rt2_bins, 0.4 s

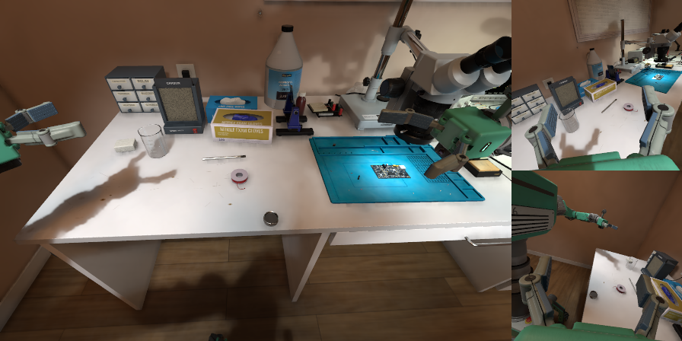R 421 -188 290, -19 98 -7, 98 19 4, 116. L 427 381 292, 84 -53 -7, -53 -85 6, 116. Base. Camera 123 19 489, 71 6 -70, 9 -100 1

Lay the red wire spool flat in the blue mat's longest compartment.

0 128 124 127 128 128 128 0 128 123 129 129 128 128 0 128 126 128
